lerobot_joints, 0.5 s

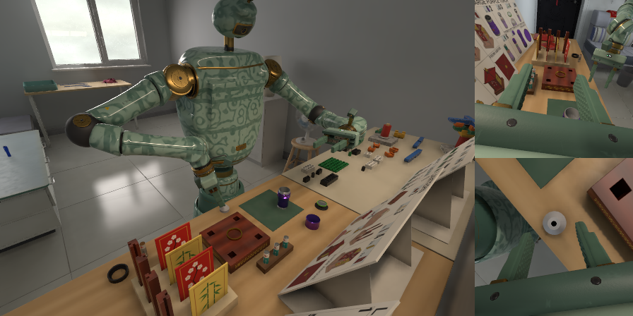R joints 31 75 -61 139 -146 67 -17, 301 -232 56, 16 32 -93, 88 -47 0, 53. L joints 48 36 -45 91 -68 66 -100, 503 53 239, 0 -100 -8, -100 1 -10, 53. Torso joints 317. Base. Camera 824 -609 533, -67 59 -45, 66 76 1
{"right_j1.pos": 31.0, "right_j2.pos": 75.4, "right_j3.pos": -60.8, "right_j4.pos": 139.4, "right_j5.pos": -146.4, "right_j6.pos": 67.3, "right_j7.pos": -16.6, "right_grip.pos": 48, "left_j1.pos": 48.3, "left_j2.pos": 36.1, "left_j3.pos": -44.6, "left_j4.pos": 90.7, "left_j5.pos": -67.7, "left_j6.pos": 65.8, "left_j7.pos": -99.7, "left_grip.pos": 48, "t1.pos": 317.2, "forward.pos": 0.0, "left.pos": 0.0, "turn_left.pos": 0.0}

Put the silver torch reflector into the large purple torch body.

{"right_j1.pos": 31.0, "right_j2.pos": 75.4, "right_j3.pos": -60.8, "right_j4.pos": 139.4, "right_j5.pos": -146.4, "right_j6.pos": 67.3, "right_j7.pos": -16.6, "right_grip.pos": 49, "left_j1.pos": 39.2, "left_j2.pos": 31.3, "left_j3.pos": -36.5, "left_j4.pos": 93.0, "left_j5.pos": -63.0, "left_j6.pos": 55.2, "left_j7.pos": -106.7, "left_grip.pos": 47, "t1.pos": 317.3, "forward.pos": 0.0, "left.pos": 0.0, "turn_left.pos": 0.0}
